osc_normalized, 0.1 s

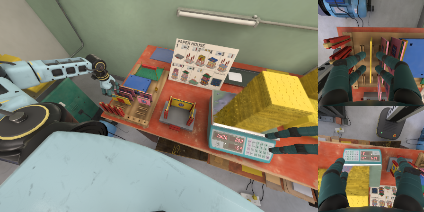R 302 -281 1196, 0 0 -100, -21 98 0, 112, tips 19 -66 131, 19 66 131, -19 66 131, -19 -66 131. L 363 470 932, 0 0 -100, 99 12 0, 20, tips 19 18 131, 19 -18 131, -19 -19 131, -19 18 131. Base. Head 25 60. Camera 112 29 1480, 45 21 -87, 43 -91 0

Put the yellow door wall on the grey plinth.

[0.000, 0.000, 0.000, 0.000, 0.000, 0.000, -1.00, 0.000, 0.000, 0.000, 0.000, 0.000, 0.000, 0.000, 0.000, 0.000, 0.000, 0.000, 0.000, 0.000, -0.002, -0.032, 0.000, 0.000, 0.000, 0.79, 0.000, 0.000, 0.000, 0.000, 0.000, 0.000, 0.000, 0.000, 0.000, 0.000, 0.000, 0.000, 0.000, 0.000, 0.000, 0.000, 0.000]
